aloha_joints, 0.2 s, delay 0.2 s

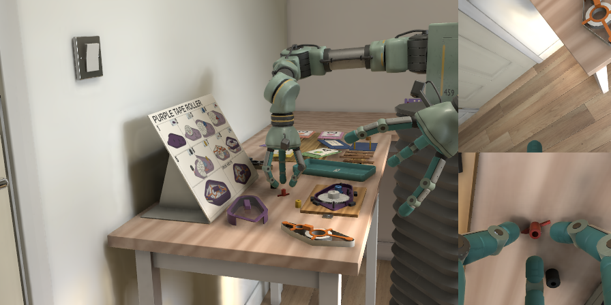R joints 86 46 -99 108 -123 92 -94, 470 -221 42, 1 4 -100, 64 -77 -2, 32, tips 0 -24 147, 21 12 146, -21 12 146. L joints 31 58 -9 121 -126 89 -126, 505 281 203, 57 -52 -64, -72 -69 -8, 142, tips 0 82 147, 71 -41 147, -71 -41 147. Torso joints 332. Base. Camera 1013 1015 441, -30 -93 -23, -95 31 -4
[0.544, 1.008, -0.156, 2.116, -2.206, 1.559, -2.196, 1.00, 0.000, 0.082, 0.147, 0.071, -0.041, 0.147, -0.071, -0.041, 0.147, 1.507, 0.809, -1.733, 1.893, -2.153, 1.609, -1.648, 0.23, 0.000, -0.024, 0.147, 0.021, 0.012, 0.146, -0.021, 0.012, 0.146, 0.332, 0.000, 0.000, 0.000]

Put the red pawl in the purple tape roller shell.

[0.544, 1.008, -0.156, 2.117, -2.206, 1.559, -2.197, 1.00, 0.000, 0.082, 0.147, 0.071, -0.041, 0.147, -0.071, -0.041, 0.147, 1.521, 0.781, -1.760, 1.879, -2.164, 1.633, -1.679, 0.23, 0.000, -0.025, 0.147, 0.021, 0.012, 0.147, -0.021, 0.012, 0.146, 0.331, 0.000, 0.000, 0.000]
